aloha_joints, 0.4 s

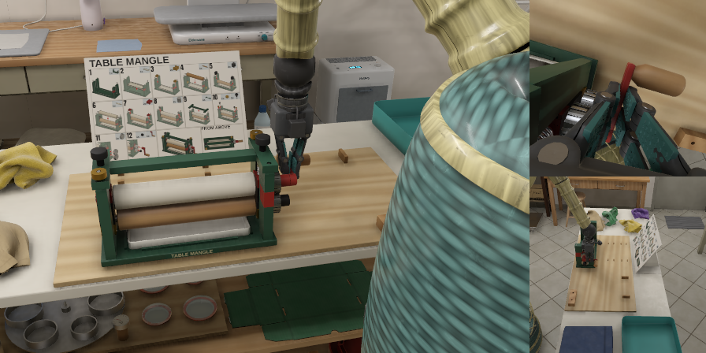R joints 140 2 -29 121 39 -28 -16, 573 -463 140, 0 0 -100, -70 -71 0, 7. Torso joints 659. Base. Camera 65 462 706, 46 -74 -49, -85 -53 2
[2.443, 0.039, -0.514, 2.108, 0.680, -0.487, -0.272, 0.07, 0.659, 0.000, 0.000, 0.000]

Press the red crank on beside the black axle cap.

[2.443, 0.044, -0.515, 2.110, 0.680, -0.482, -0.275, 0.00, 0.659, 0.000, 0.000, -0.001]
